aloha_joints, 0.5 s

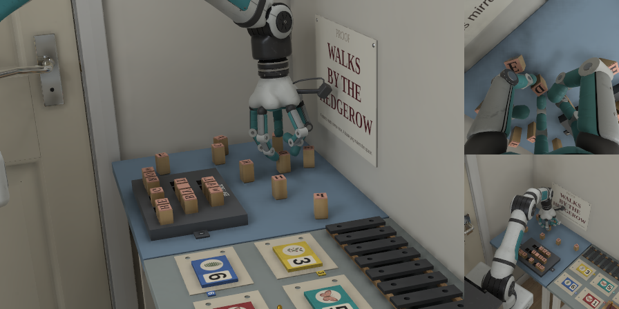R joints -17 56 69 -7 57 -152, 697 171 44, -1 -11 -99, -99 12 0, 28, tips 0 -28 146, 26 -9 108, 11 15 147, -11 15 147, -26 -8 108. Torso joints 670. Camera 107 -1126 559, 33 88 -34, 93 -37 -6
[-0.298, 0.985, 1.206, -0.116, 0.993, -2.659, 0.17, 0.000, -0.028, 0.146, 0.026, -0.009, 0.108, 0.011, 0.015, 0.147, -0.011, 0.015, 0.147, -0.026, -0.008, 0.108, 0.670]

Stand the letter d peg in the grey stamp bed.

[-0.298, 0.999, 1.207, -0.117, 0.978, -2.657, 0.15, 0.000, -0.025, 0.146, 0.026, -0.009, 0.108, 0.009, 0.012, 0.147, -0.009, 0.012, 0.147, -0.026, -0.008, 0.109, 0.670]
